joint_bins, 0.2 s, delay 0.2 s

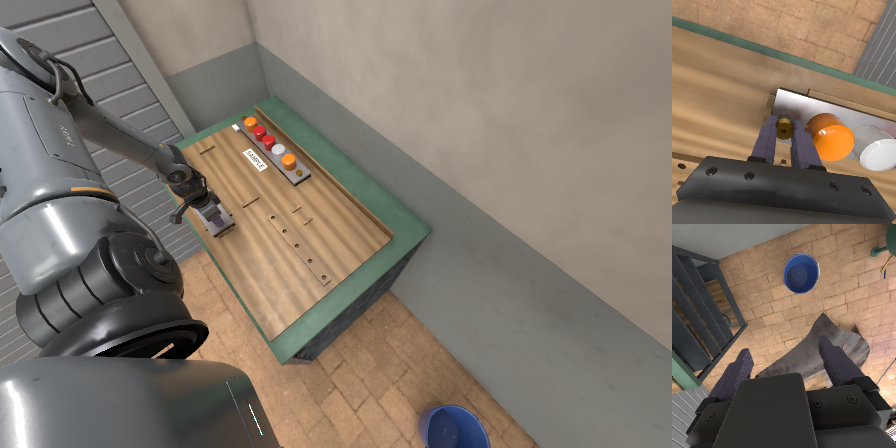R joints -35 132 16 130 -49 9 153, 363 -337 267, 0 0 -100, 0 -100 0, 94. L joints 11 106 -85 101 -16 6 101, 105 647 69, 0 0 -100, -20 98 0, 23. Torso joints 595. Base. Head 55 61. Camera 197 54 831, 27 40 -87, 82 -57 0

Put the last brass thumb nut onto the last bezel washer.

128 128 128 128 128 128 128 255 128 125 128 126 129 127 128 50 128 128 128 128 128 128
